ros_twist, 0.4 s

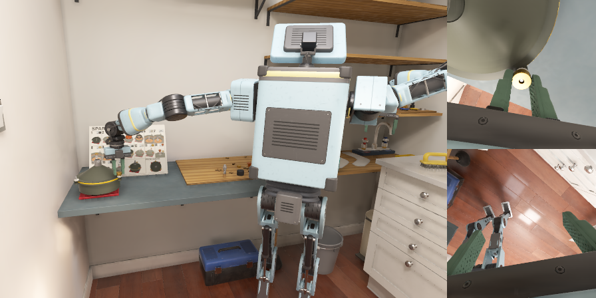R 326 -349 1117, 0 0 -100, 0 -100 0, 110. L -269 780 911, -1 -1 -100, 82 -58 0, 24. Base. Camera -1239 -135 1359, 90 36 -25, 38 -93 3

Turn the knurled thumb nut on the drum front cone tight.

right_twist: {linear: {x: 0.000, y: 0.000, z: 0.000}, angular: {x: 0.00, y: 0.00, z: 0.00}}
right_gripper: {position: 0.110}
left_twist: {linear: {x: 0.000, y: 0.000, z: 0.000}, angular: {x: 0.01, y: 0.00, z: -1.86}}
left_gripper: {position: 0.012}
cmd_vel: {linear: {x: 0.000, y: 0.000}, angular: {z: 0.000}}
